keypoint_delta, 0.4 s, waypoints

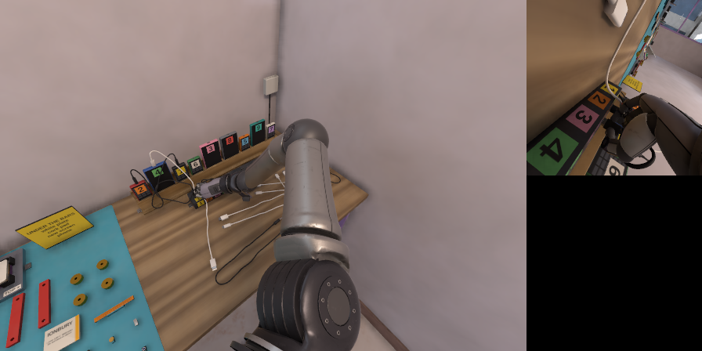R -222 593 507, -58 44 68, -76 1 -65, 4, tips 12 27 91, 16 50 92, 6 38 52, -8 36 47. Base. Head -63 46. Camera 1491, 0 72 69, 100 0 0

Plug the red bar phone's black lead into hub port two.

R500500500507499505495499494t503494499i499507499m499500509r500498508 B500500500 E501500
